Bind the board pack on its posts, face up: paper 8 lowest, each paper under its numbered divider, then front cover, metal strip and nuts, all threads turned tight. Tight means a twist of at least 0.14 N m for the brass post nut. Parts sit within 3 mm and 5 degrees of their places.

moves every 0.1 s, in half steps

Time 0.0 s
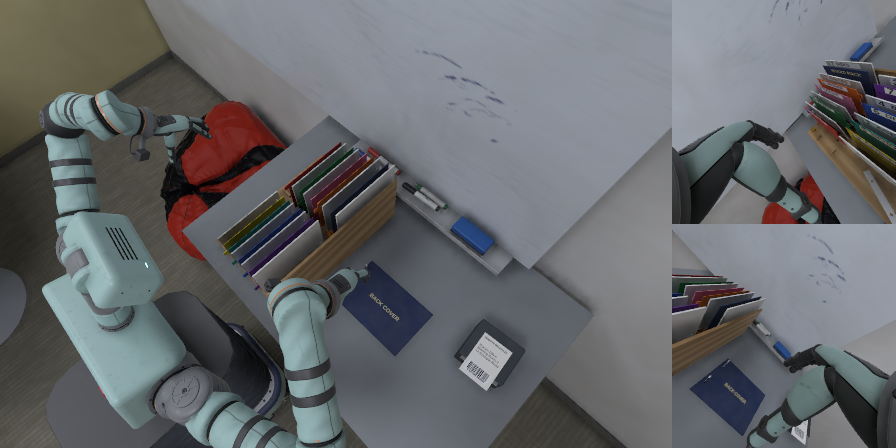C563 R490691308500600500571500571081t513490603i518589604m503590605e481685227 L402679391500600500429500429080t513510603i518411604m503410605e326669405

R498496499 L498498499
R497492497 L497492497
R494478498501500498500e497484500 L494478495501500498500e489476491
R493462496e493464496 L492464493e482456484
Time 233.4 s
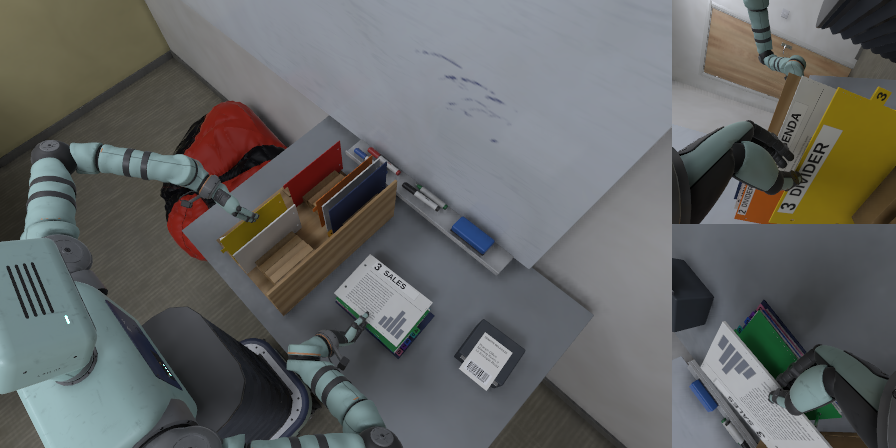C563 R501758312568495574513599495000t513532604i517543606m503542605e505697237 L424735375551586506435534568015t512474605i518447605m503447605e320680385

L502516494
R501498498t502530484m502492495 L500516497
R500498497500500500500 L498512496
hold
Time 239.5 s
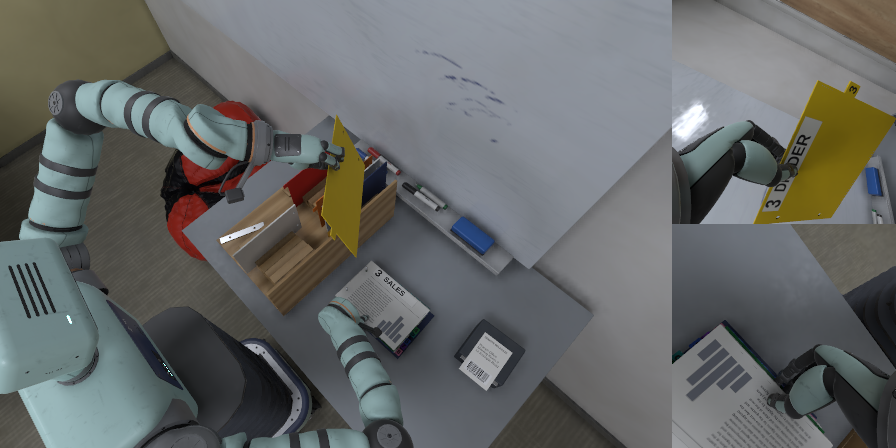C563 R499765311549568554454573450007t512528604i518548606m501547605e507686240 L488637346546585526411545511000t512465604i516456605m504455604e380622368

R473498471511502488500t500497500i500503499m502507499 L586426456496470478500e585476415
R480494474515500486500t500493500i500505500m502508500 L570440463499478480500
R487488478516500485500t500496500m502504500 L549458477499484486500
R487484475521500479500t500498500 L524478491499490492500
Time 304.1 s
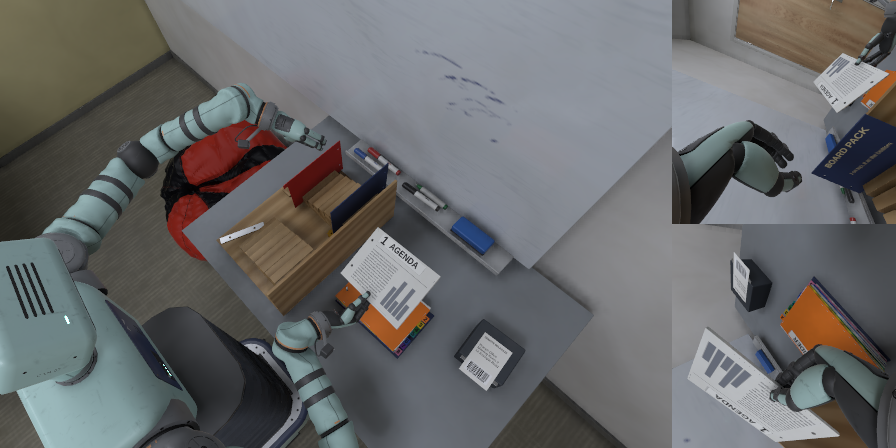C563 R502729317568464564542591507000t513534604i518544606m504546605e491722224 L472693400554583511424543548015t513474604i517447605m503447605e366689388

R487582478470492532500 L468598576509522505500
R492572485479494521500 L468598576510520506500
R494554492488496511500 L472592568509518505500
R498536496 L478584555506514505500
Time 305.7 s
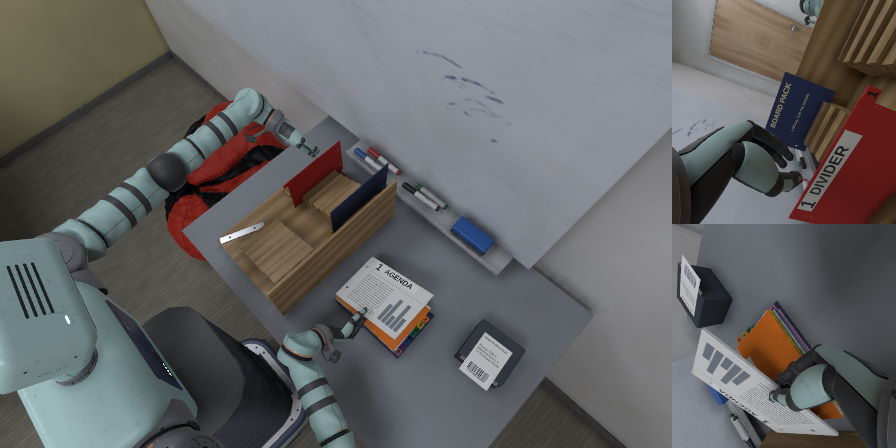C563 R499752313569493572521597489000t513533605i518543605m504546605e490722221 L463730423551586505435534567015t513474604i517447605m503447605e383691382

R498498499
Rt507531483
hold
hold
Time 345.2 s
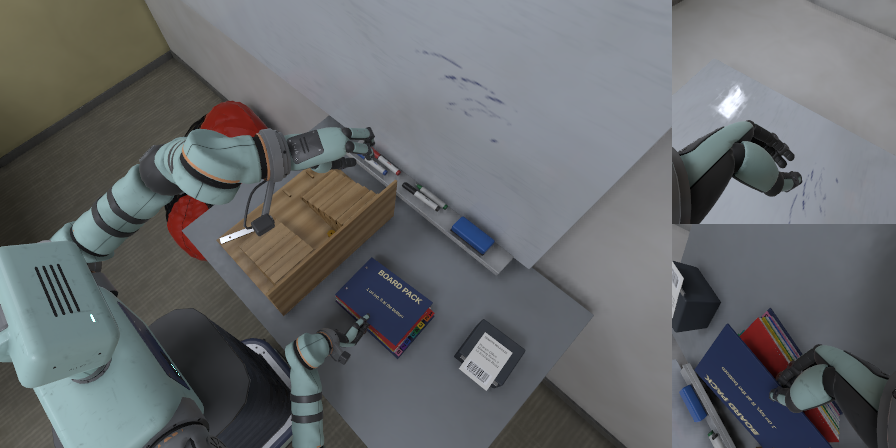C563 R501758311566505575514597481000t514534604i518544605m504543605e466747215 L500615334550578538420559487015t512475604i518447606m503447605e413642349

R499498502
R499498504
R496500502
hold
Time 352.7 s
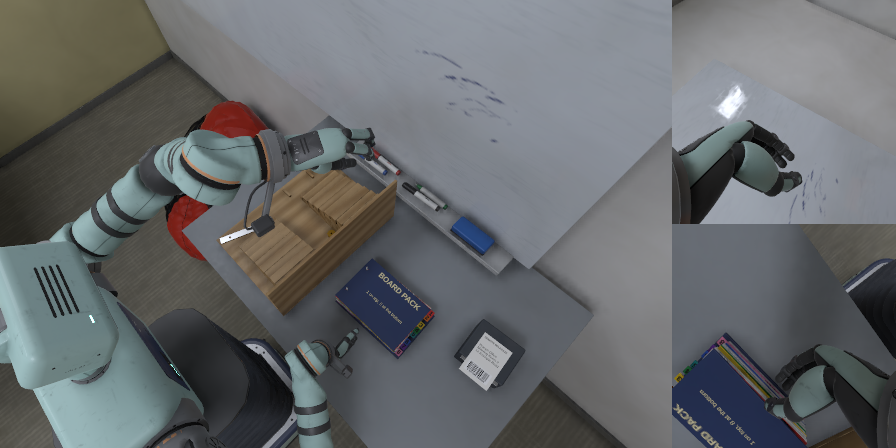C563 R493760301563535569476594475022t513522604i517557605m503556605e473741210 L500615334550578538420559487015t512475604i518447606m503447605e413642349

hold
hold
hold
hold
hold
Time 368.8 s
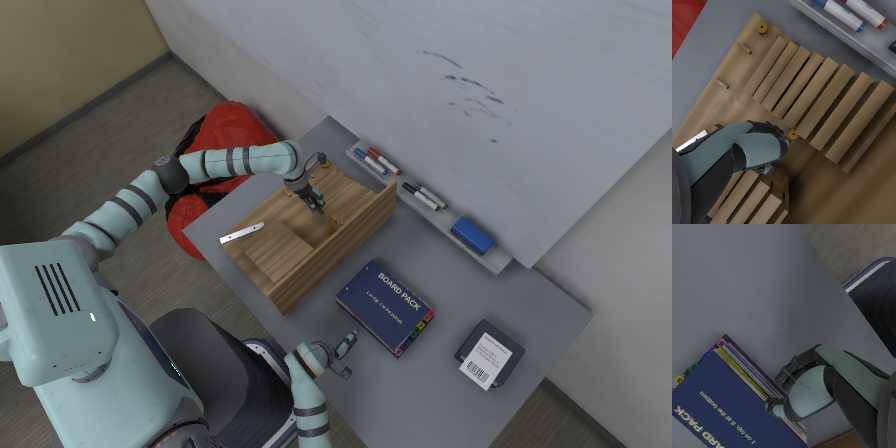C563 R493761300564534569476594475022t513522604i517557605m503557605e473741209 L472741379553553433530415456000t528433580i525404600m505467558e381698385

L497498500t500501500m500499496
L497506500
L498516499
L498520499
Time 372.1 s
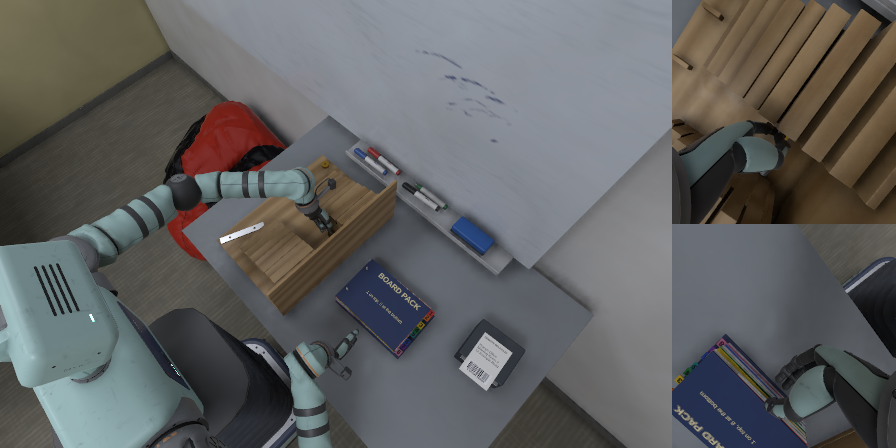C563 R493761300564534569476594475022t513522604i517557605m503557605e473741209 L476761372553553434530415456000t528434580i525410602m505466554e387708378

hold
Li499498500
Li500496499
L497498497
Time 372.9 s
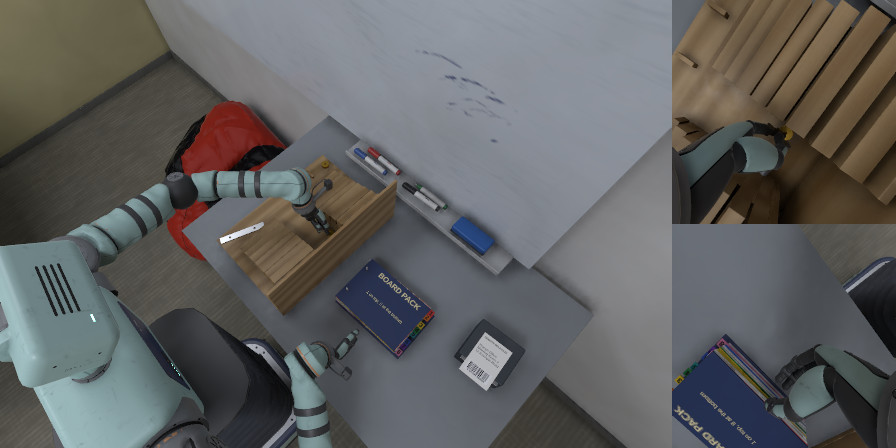C563 R493761300564534569476594475022t513522604i517557605m503557605e473741209 L473761372553553434530415456000t528434580i524409603m505466554e384708379

L471498493i500496498
L470498495i500495498
L471496496e475510505
L473496495i500501500
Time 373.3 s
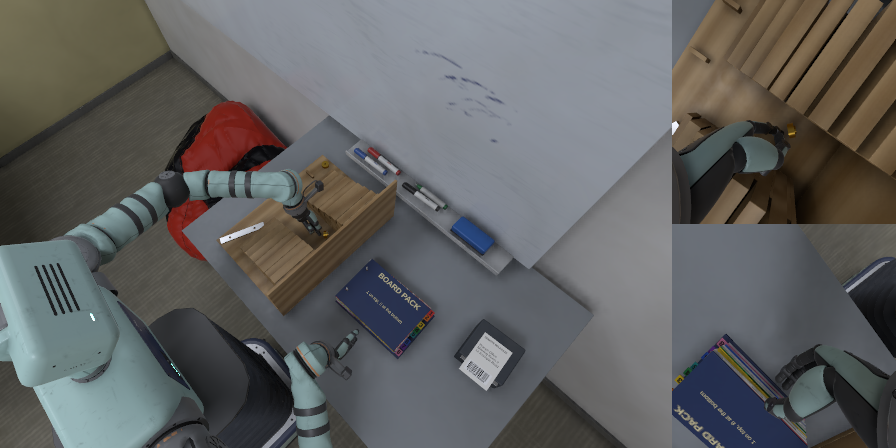C563 R493761301564534569476594475022t513522604i517557605m503557605e473741209 L468761371553553434530415456000t528434580i524405601m505466554e378710381

L478496494i500503501
L486496495
hold
hold
hold
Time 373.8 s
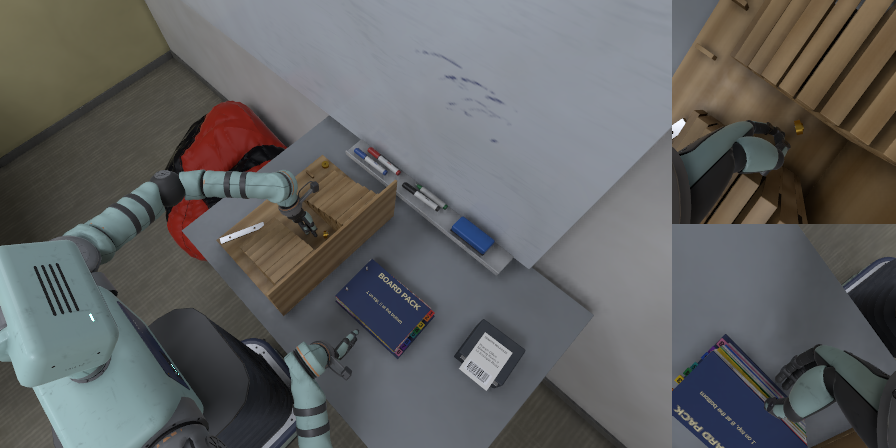C563 R493761300564534569476594475022t513522604i517557605m503557605e473741209 L465761370553553433530415456000t528434580i524408602m505466554e375710382

hold
L498494499
L498490499
L497484500
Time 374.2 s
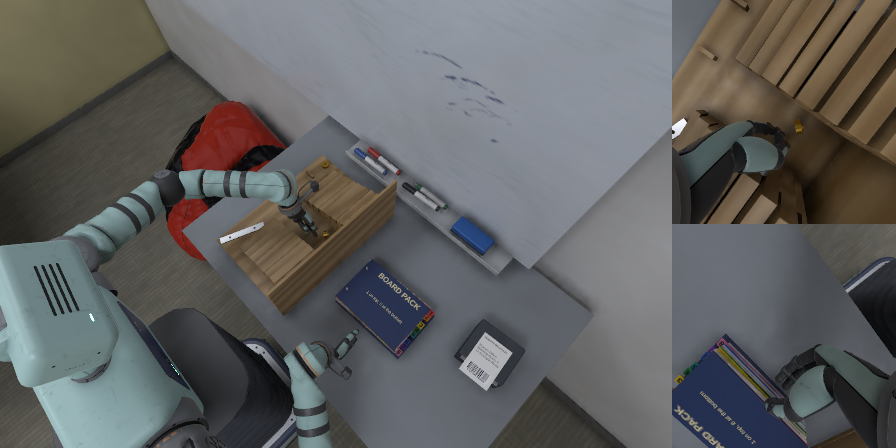C563 R493761300564534569476594475022t513522604i517557605m503557605e473741209 L465760370553553433530415456000t528434580i524408602m505466554e375710382

L497466500
L498448499
L500432497
L498424499
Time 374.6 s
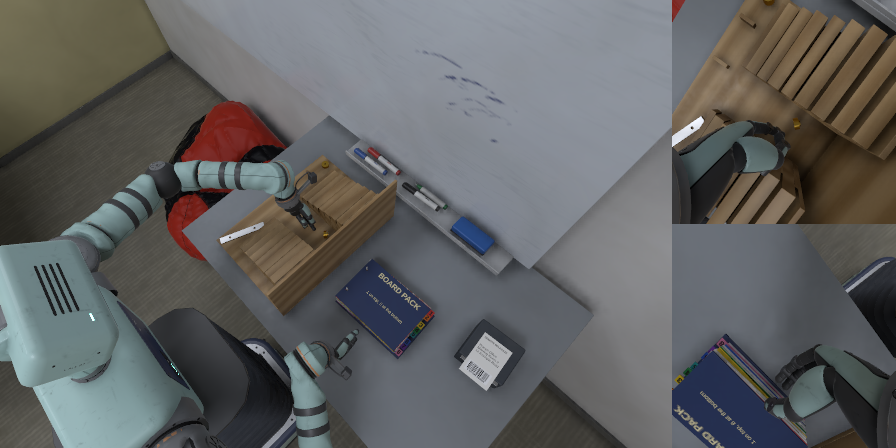C563 R493761301564534569476594475022t513522604i517557605m503557605e473741209 L465748370553553434530415456000t528434580i524408602m505466554e374704385

L497434497
L498452499
L498472499
hold
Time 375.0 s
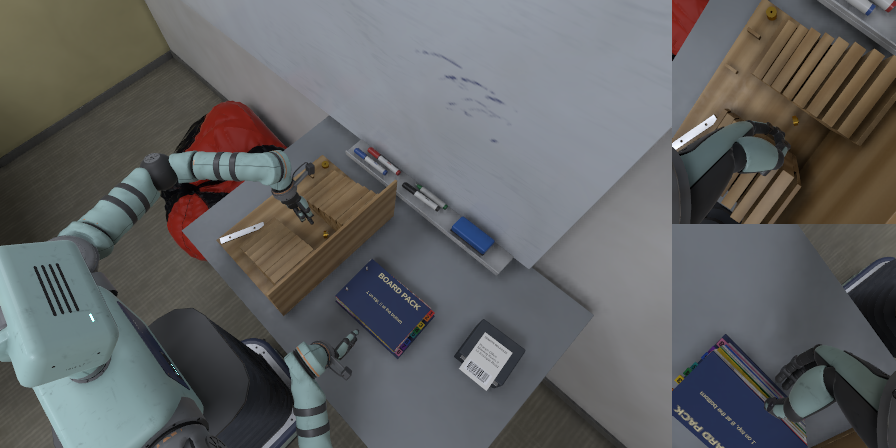C563 R493761300564534569476594475022t513522604i517557605m503557605e473741209 L465740370553553434530415456000t528434580i524408602m505466554e374698387

hold
hold
L475496502503514503500
L445492508509530505500
L414492513516546506500
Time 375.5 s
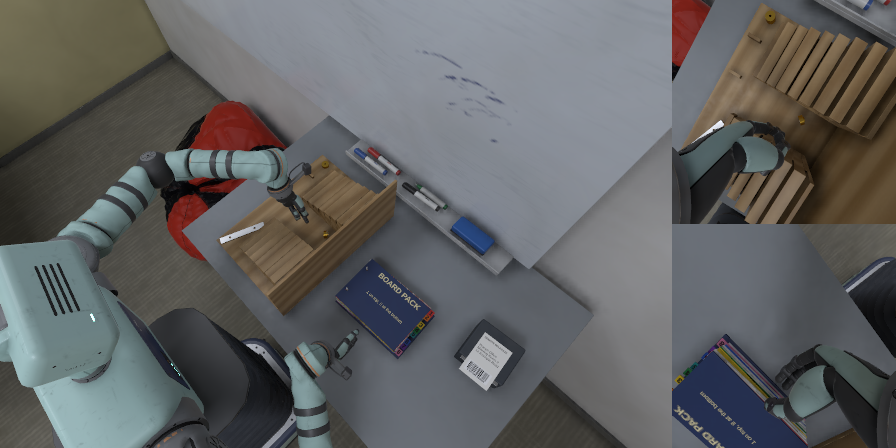C563 R493761300564534569476594475022t513522604i517557605m503557605e473741209 L461740371547555431528416452000t528434580i524408602m505466554e371697388

L389496514522560508500
L378500515525568508500
L376502514524570505500e421492508
L375506513524570503500e411498502
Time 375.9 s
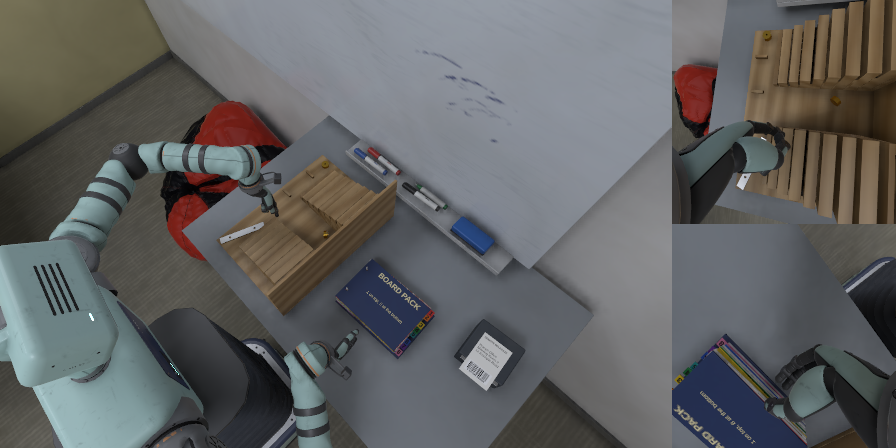C563 R493761301564534569476594475022t513522604i517557605m503557605e473741209 L432740374507570429500429430000t528434580i524408602m505466554e354693392

L376510511524568500500e403498495
L383512509523564498500
L396514507520558496500
L422512507514544496500
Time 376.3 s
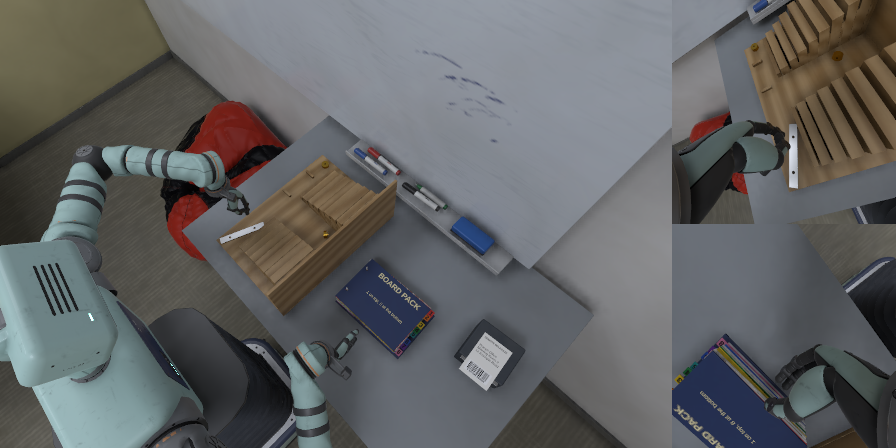C563 R493761301564534569476594475022t513522604i517557605m503557605e473741209 L406743378478582447463443427000t528434580i524408602m505466554e332692389

L449508503508528497500
L476504500504512498500
L493498499502504501500
hold
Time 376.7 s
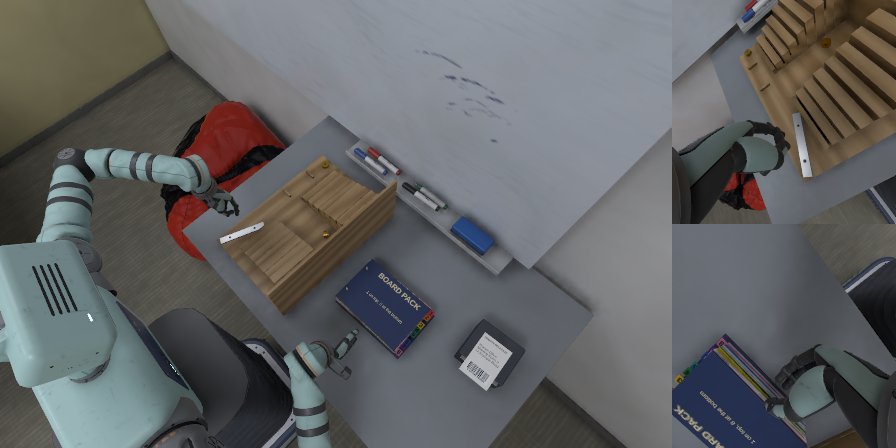C563 R493761301564534569476594475022t513522604i517557605m503557605e473741209 L399745379473584453453446430000t528434580i524408602m505466554e325690387

hold
L500498497
hold
L500498497
L501498496
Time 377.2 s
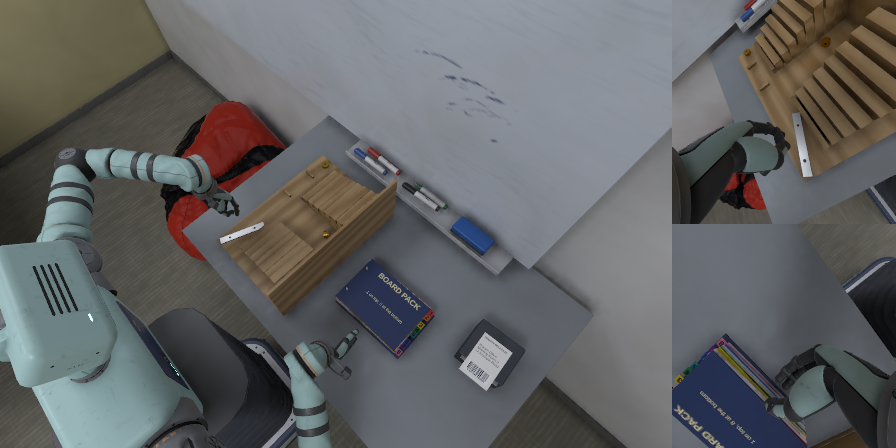C563 R493761301564534569476594475022t513522604i517557605m503557605e473741209 L399745378473584453453446430000t528434580i524408602m505466554e325691387

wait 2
L498498499
hold
L498502499
L498512499
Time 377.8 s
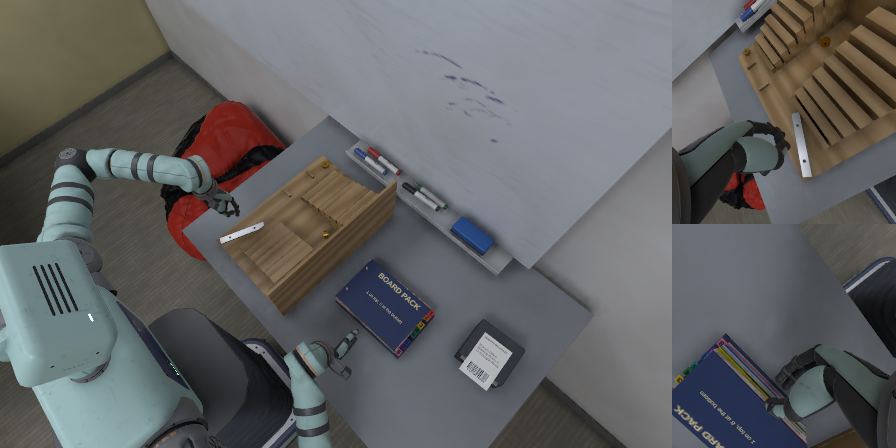C563 R493761301564534569476594475022t513522604i517557605m503557605e473741209 L399746378473584453453446430000t528434580i524408602m505466554e326691387

L500518497
L500518497
L498514499
hold
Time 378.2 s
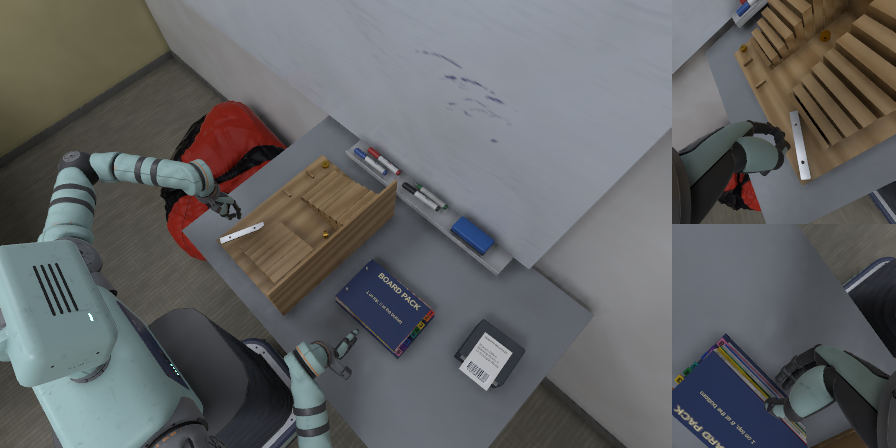C563 R493761301564534569476594475022t513522604i517557605m503557605e473741209 L399750378473584453453446430000t528434580i524408602m505466554e326694387

hold
hold
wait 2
L500496500
hold
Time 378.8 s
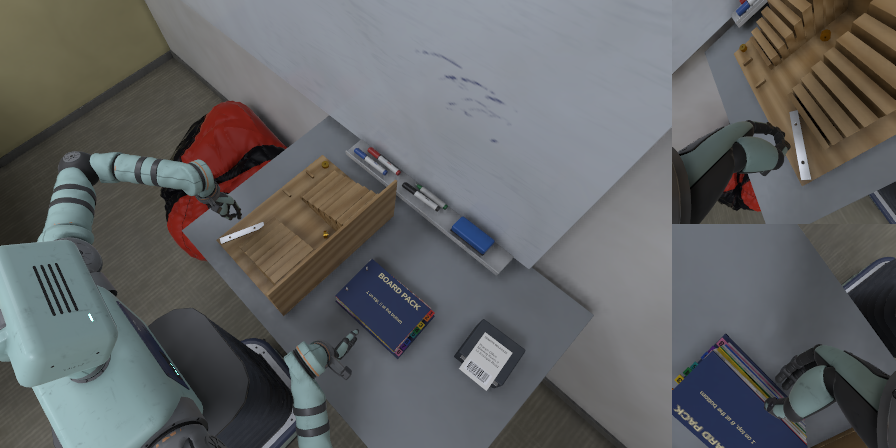C563 R493761301564534569476594475022t513522604i517557605m503557605e473741209 L399750378473584453453446430000t528434580i524408602m505466554e326694387

hold
hold
L498504496
L495514493
L494526492
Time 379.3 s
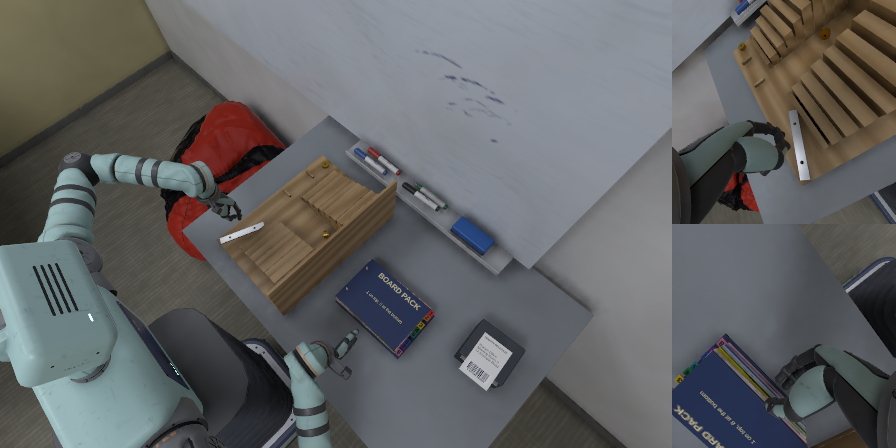C563 R493761301564534569476594475022t513522604i517557605m503557605e473741209 L399752378473584453453446430000t528434580i524408602m505466554e325695387

L494532489
L492534488
L494534489
L495530490
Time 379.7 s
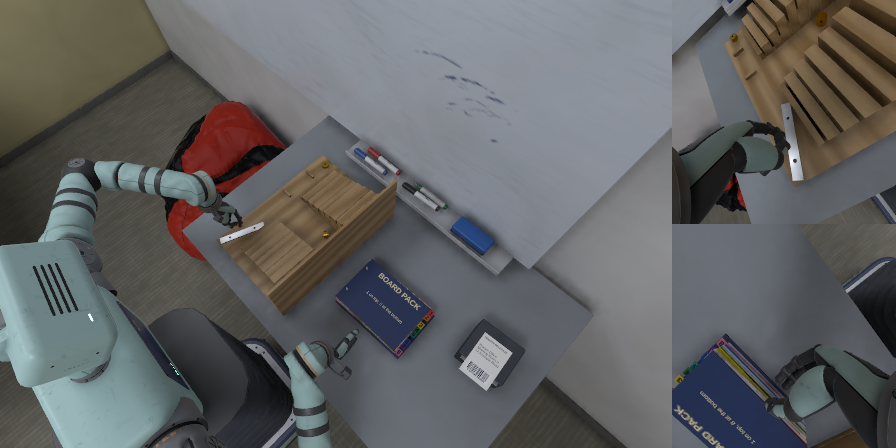C563 R493761301564534569476594475022t513522604i517557605m503557605e473741209 L398760376473584453453446430000t528434580i524408602m505466554e325699385

L495522493
L497518495
L500516494
L498514496e498518493
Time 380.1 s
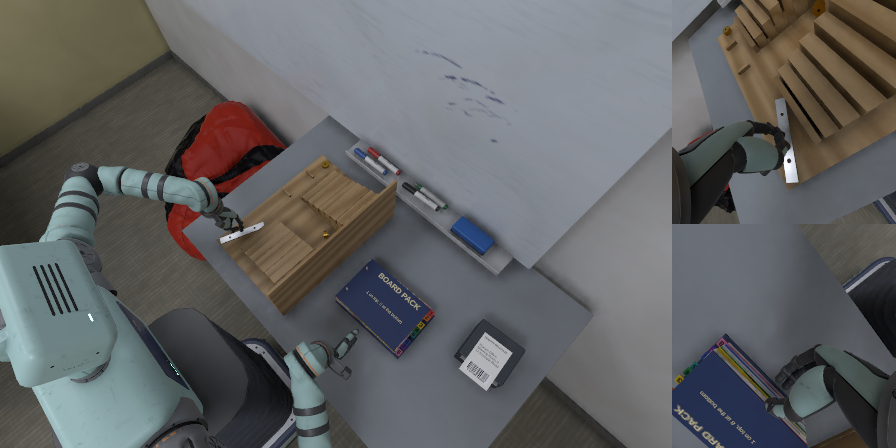C563 R493761301564534569476594475022t513522604i517557605m503557605e473741209 L397765375473584453453446430000t528434580i524408602m505466554e325702384

L497510497
L500506497
L500502497
L498502499
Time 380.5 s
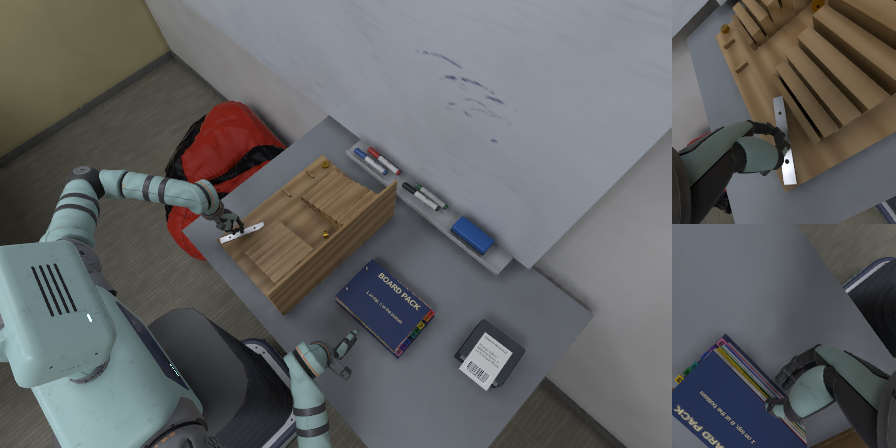C563 R492761300564534569476594475022t513522604i517557605m503557605e473741209 L397767375473584454453446430000t528434580i524408602m505466554e324704383

L498502499
hold
Li501498500
Li501498499
L493500502
L489500506i501497499
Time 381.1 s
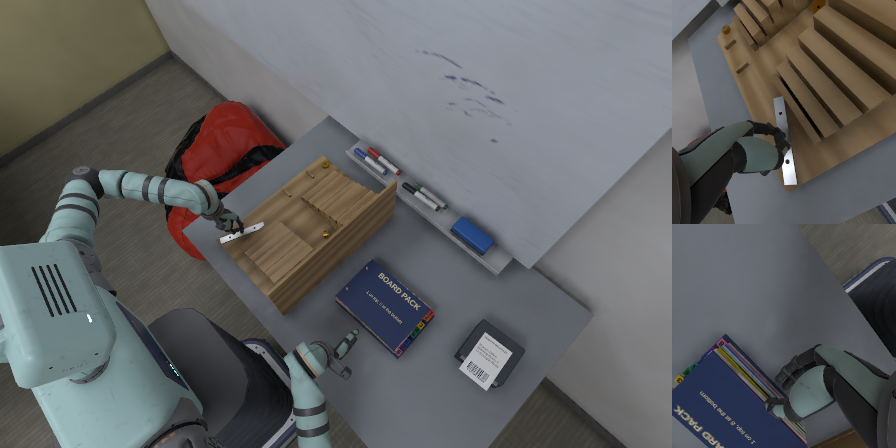C563 R493761300564534569476594475022t513522604i517557605m503557605e473741209 L397767375473585454453447430000t528434580i525409602m505466554e324704383

L484500512
L478500516
L480500514i499497499
L485500511i499497499
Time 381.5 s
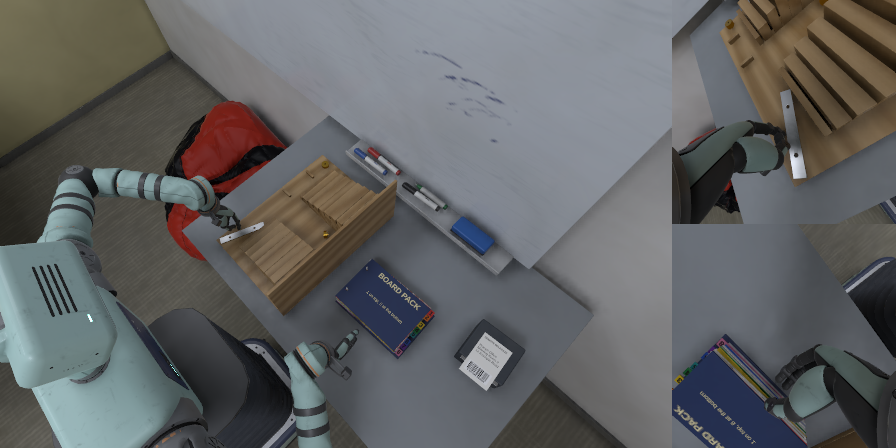C563 R493761301564534569476594475022t513522604i517557605m503557605e473741209 L394767378473584454453446430000t528434580i525406602m505466554e321702383

Li499501500
L497496500
hold
hold
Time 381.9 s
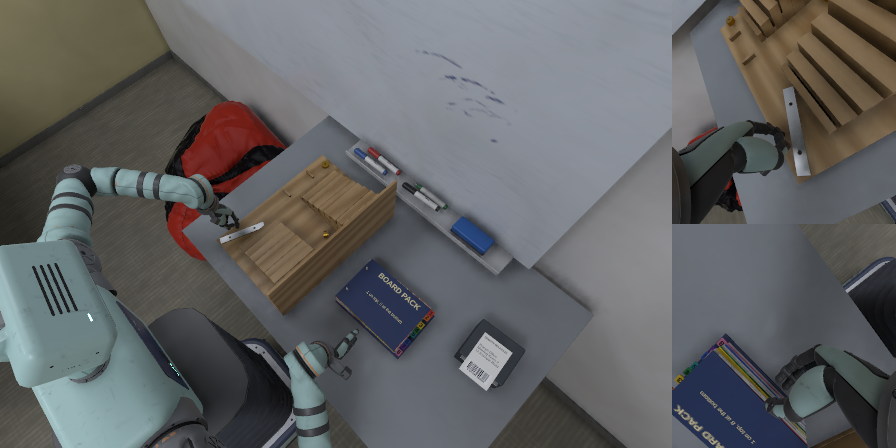C563 R493761301564534569476594475022t513522604i517557605m503557605e473741209 L393767379473584453453446430000t528434580i524407602m505466554e320702382

hold
L500494497
L500490497
L498484499
L498466499
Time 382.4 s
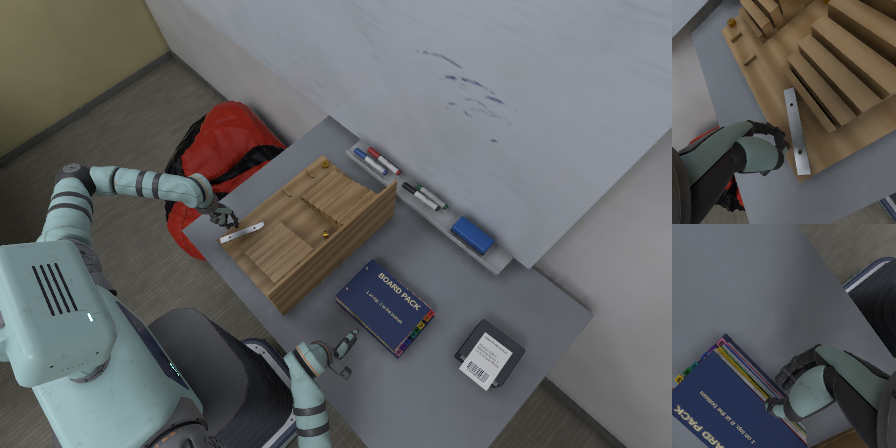C563 R493761301564534569476594475022t513522604i517557605m503557605e473741209 L393766379473584453453446430000t528434580i524407602m505466554e320700383

L500448497
L500432497
L500424497
L500434497
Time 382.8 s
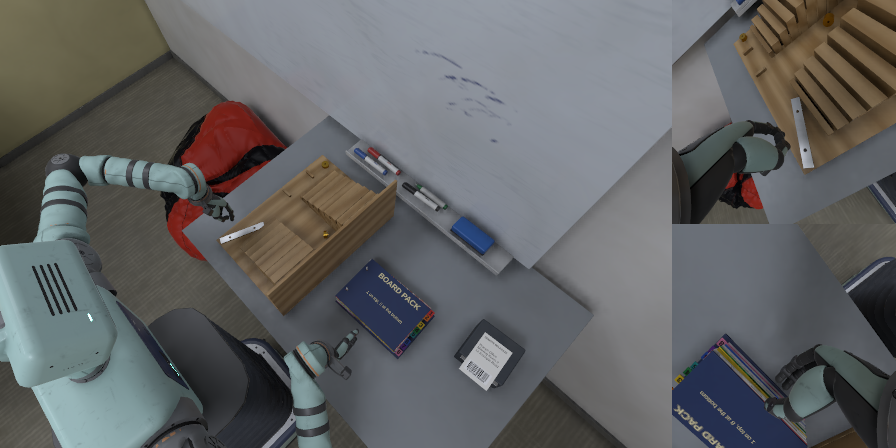C563 R493761301564534569476594475022t513522604i517557605m503557605e473741209 L393752379473584454453446430000t528434580i524407602m505466554e319691385

L498452499
L498474499
hold
hold
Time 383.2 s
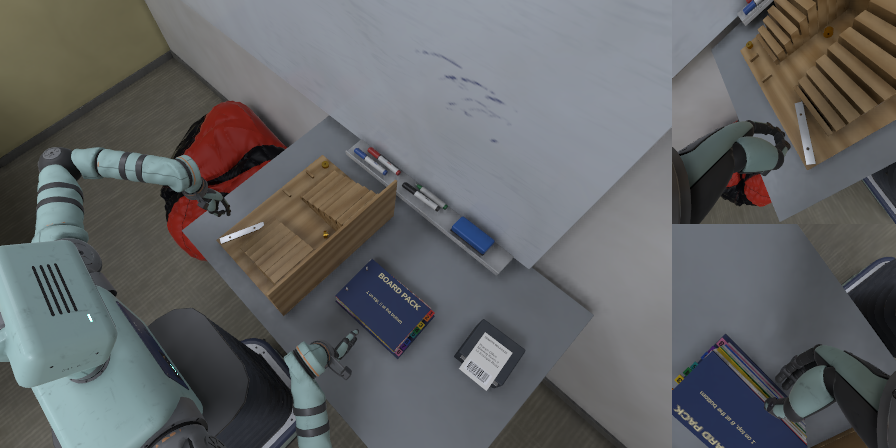C563 R493761301564534569476594475022t513522604i517557605m503557605e473741209 L393746379473584453453446430000t528434580i524407602m505466554e319687385

hold
L505508491
L512522484
L517538475
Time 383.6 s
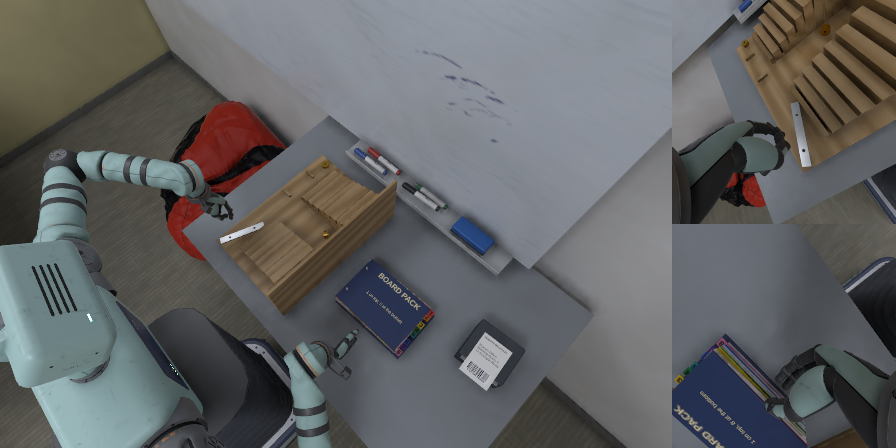C563 R493761301564534569476594475022t513522604i517557605m503557605e473741209 L394749377473584453453446430000t528434580i524407602m505466554e320689385

L521548467e524556500
L522552466
L518548473
L510542482
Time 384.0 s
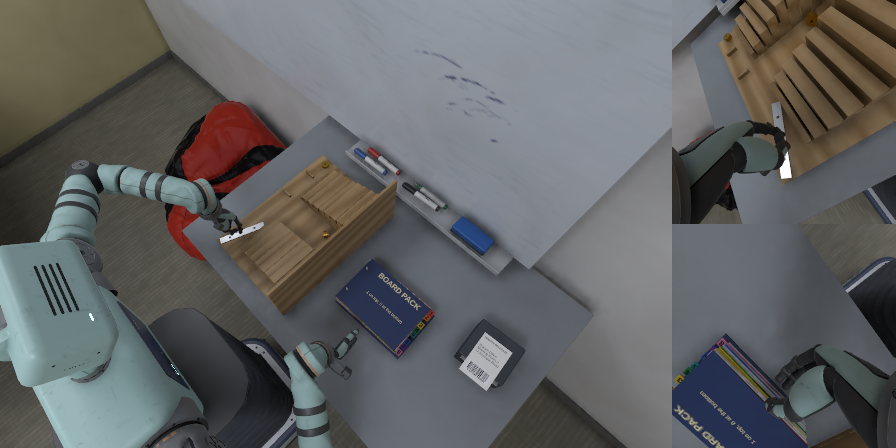C563 R493761301564534569476594475022t513522604i517557605m503557605e473741209 L399761371472584453453446430000t528434580i524407602m505466554e326701385

L504536490
L501526496
L498518499
L498510499
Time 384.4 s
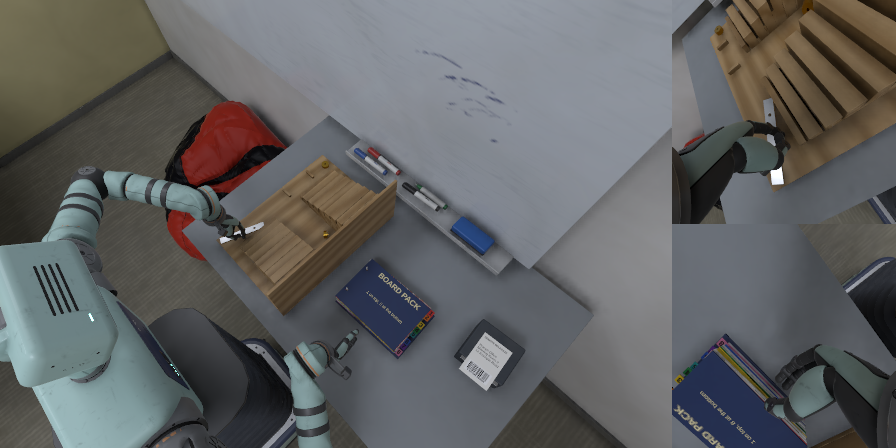C563 R493761301564534569476594475022t513522604i517557605m503557605e473741209 L399767370473584453453446430000t528434580i524407602m505466554e326706384

L498506499
L499502502
L496500505
L495498509
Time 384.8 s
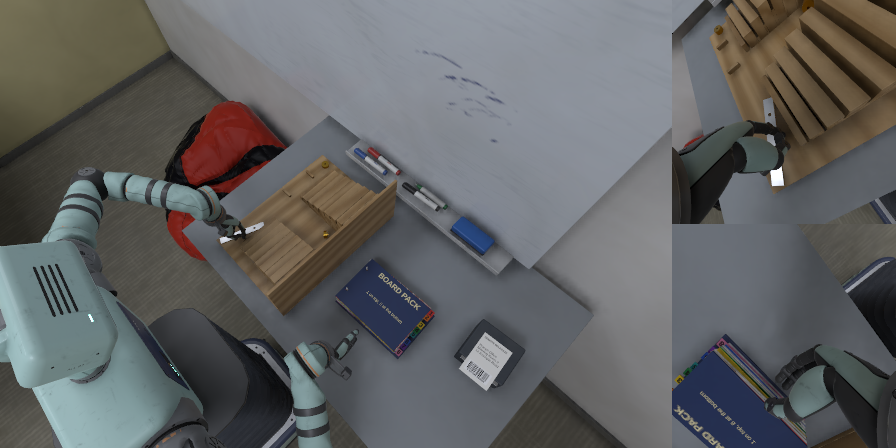C563 R493761300564534569476594475022t513522604i517557605m503557605e473741209 L399768371473584453453446430000t528434580i525409602m505466554e326706383

L492498512
L491498513
L492498515
L492498515
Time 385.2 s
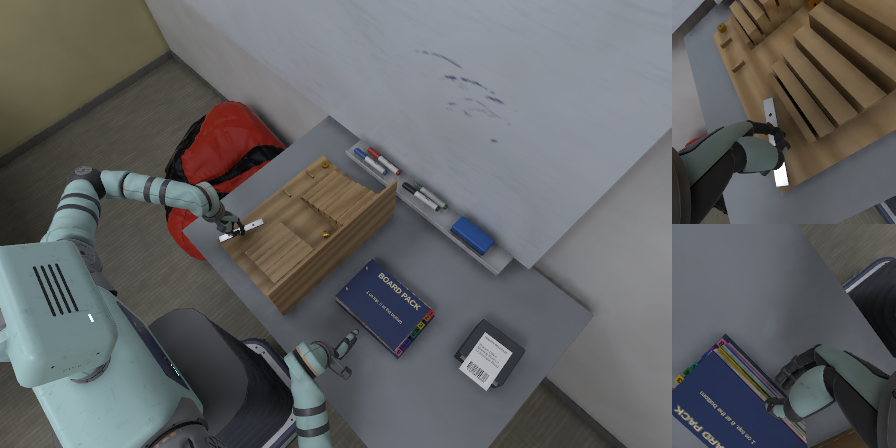C563 R493761300564534569476594475022t513522604i517557605m503557605e473741209 L398768374473584453453446430000t528434580i525409602m505466554e325705383

L492498512i499498499
L495498509
L495498506
L497498500
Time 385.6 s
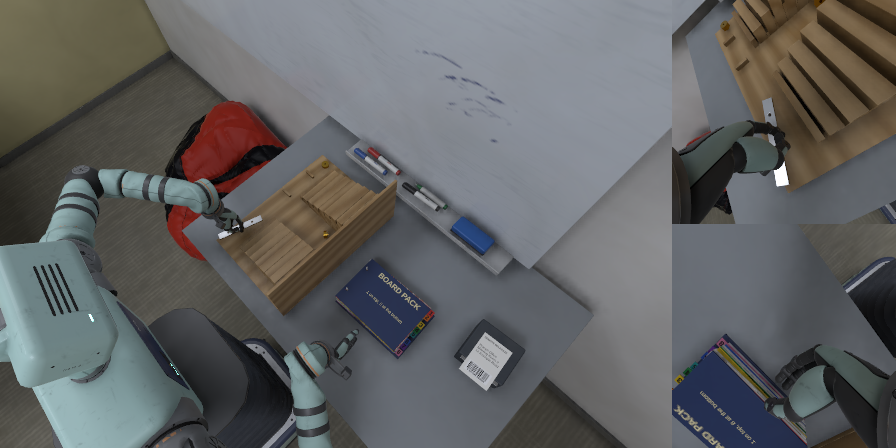C563 R493761301564534569476594475022t513522604i517557605m503557605e473741209 L397768376473584453453446430000t528434580i524408602m505466554e324704383

L500496497
L501490496i500499500
L501480496
L500464497
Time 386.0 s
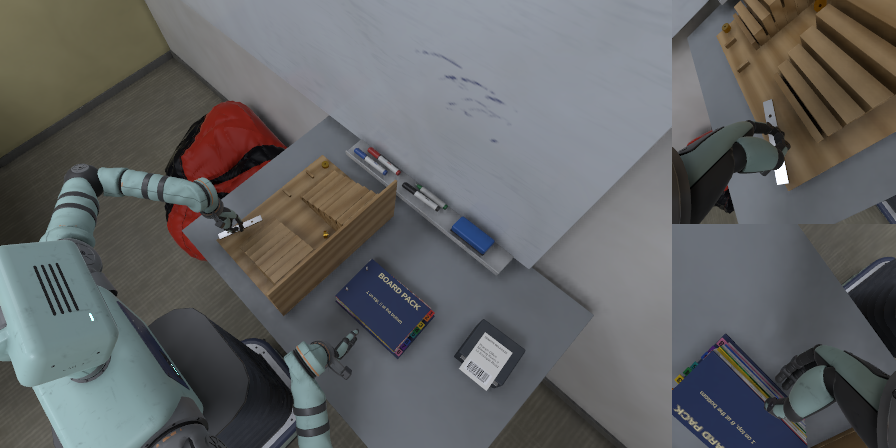C563 R493761301564534569476594475022t513522604i517557605m503557605e473741209 L397766376473584453453446430000t528434580i524407601m505466554e324703384

L500448497i500501500
L500432497
L498424499
L498436499e499464507
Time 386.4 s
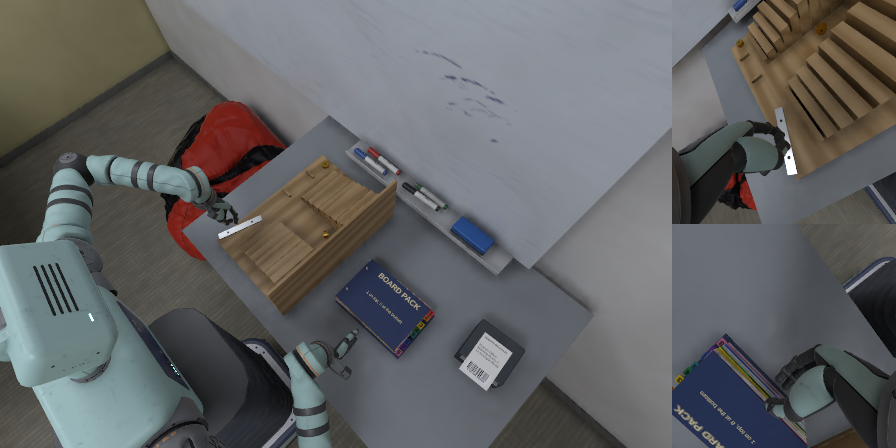C563 R493761301564534569476594475022t513522604i517557605m503557605e473741209 L397753376473584454453446430000t528434580i524408602m505466554e323694386

L500454497e499478504
L500474497e503490503
hold
hold
hold
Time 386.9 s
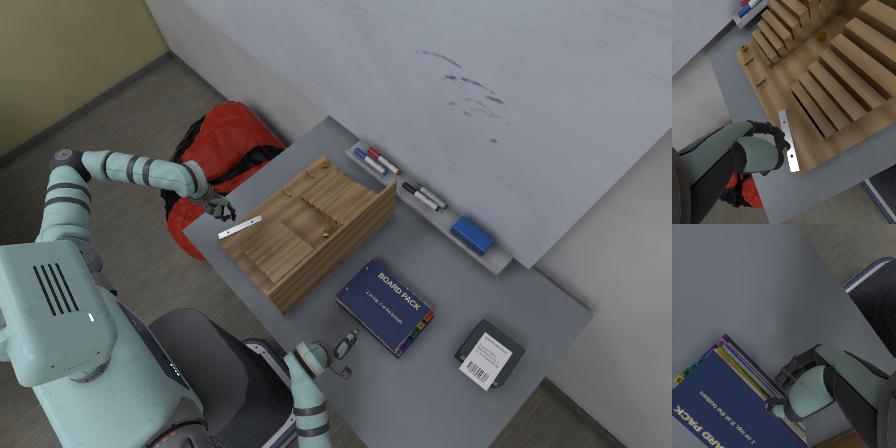C563 R493761301564534569476594475022t513522604i517557605m503557605e473741209 L397747375473584453453446430000t528434580i524408602m505466554e323691386

R500470497t500504500i500495500m500496500
R500440497t500508498i500495499m500497499
R498430499t500502500i500498500m500498500
R498434499t500504499i500497499m500498499e513498530
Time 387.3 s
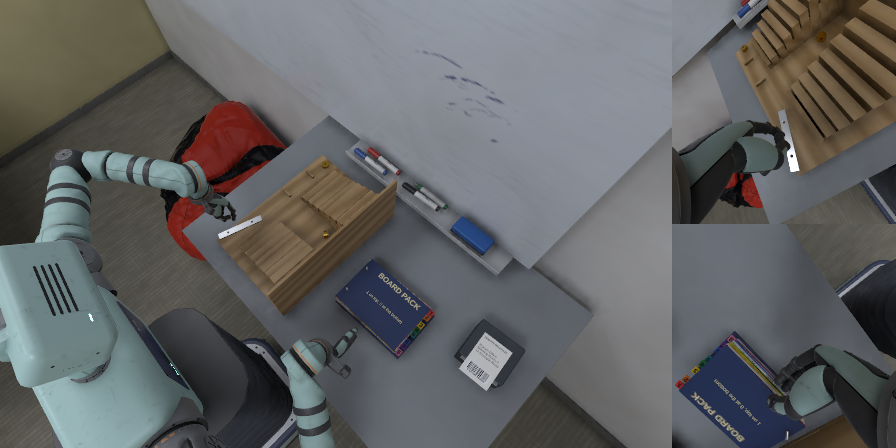C563 R492751300564534569476594475013t513527604i517553605m503554605e476740212 L397747375473584453453446430000t528434580i524408602m505466554e323691386

R500460500t501513496i500491497m500495498e507500519
R500486500t500501500i500499500m500499500e502500507
Rt501508498i500495499m500497500e500502503
Rt499493502i500505502m500502501
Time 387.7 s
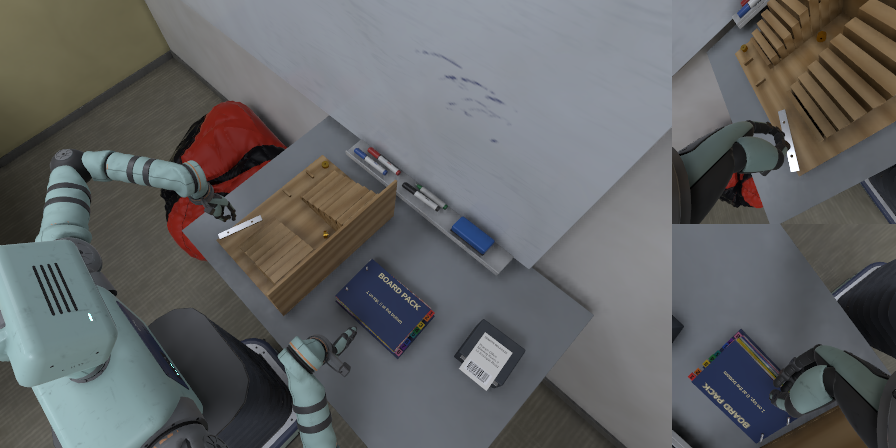C563 R493746301564534569476594475005t513533602i518549604m503551604e477740215 L397747376473584453453446430000t528434580i524408602m505466554e323691386

Rm500501501
Rt499493502
R501496498502502501500
R504496498503508503500e507496501
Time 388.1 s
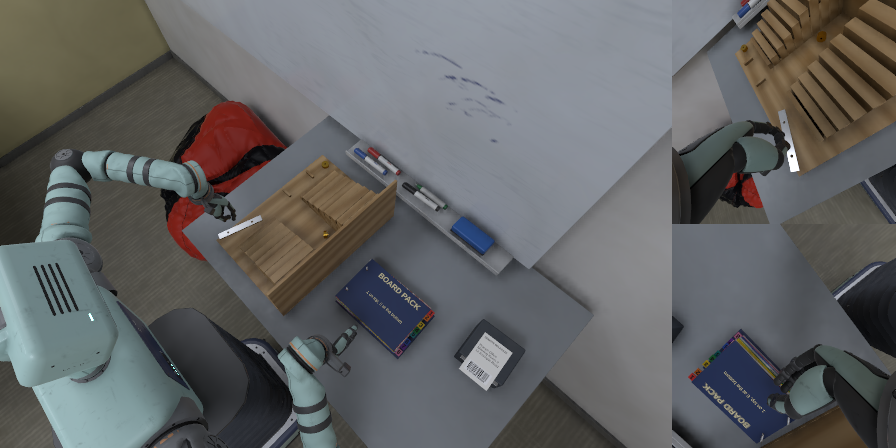C563 R493746301564534569476594475012t513528604i518552605m503552605e477740215 L397747376473584453453446430000t528434580i524408602m505466554e323691386

R510494498506516505500e514490502
R515492498511524509500e519486503
R520490499515532513500e524482505
R525488498518540519500e530478505
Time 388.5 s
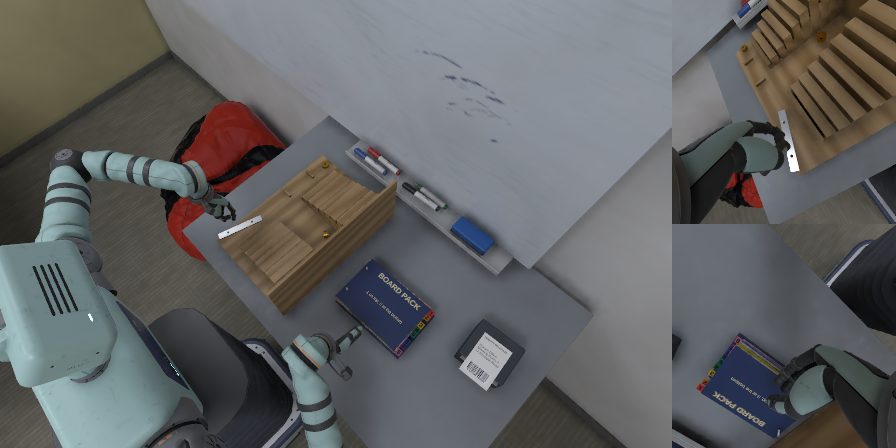C563 R496745300573534559466593488013t512527604i518552605m503552605e481737216 L397747375473584453453446430000t528434580i524408602m505466554e323691386

R528486498521548521500e533472508
R531482498526556522500e537466509
R535478496529562525500e542460507
R535474496533568529500e542456507
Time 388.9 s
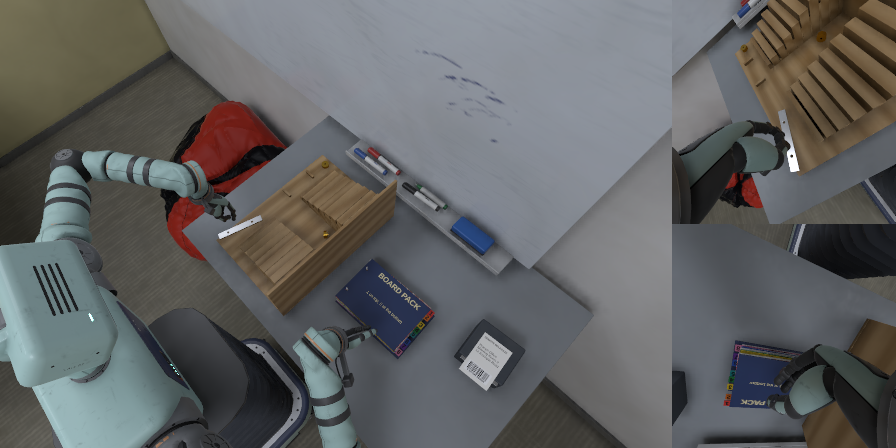C563 R503742299585538536453587517013t512526604i518552605m503552605e489730217 L397747375473584453453446430000t528434580i524408602m505466554e323691386

R537470498536576532500e542450507
R537466498540582533500e542446507
R535460499545586534500e540442506
R534454501546586535500e537440503
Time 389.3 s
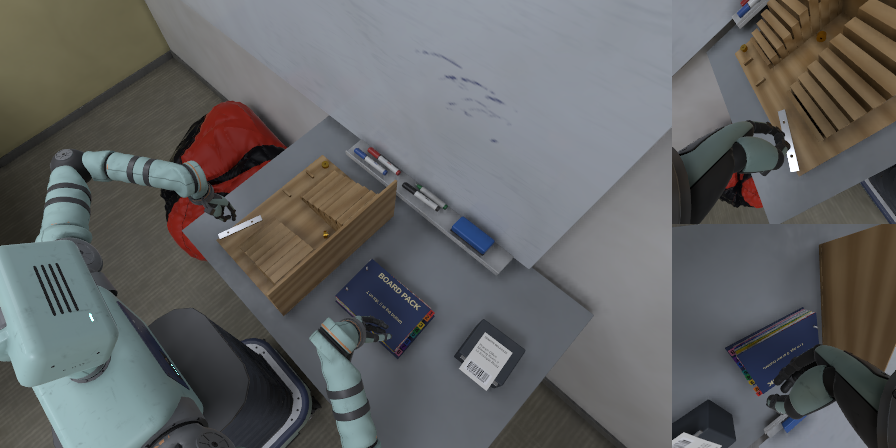C563 R512735298581558493465559573013t512526604i518552605m503552605e498718218 L397747375473584453453446430000t528434580i524408602m505466554e323691386

R534446503551588536500e533438502
R532442506553590536500e528436501
R529436509555590537500e525434498
R528430511558590537500e521436497
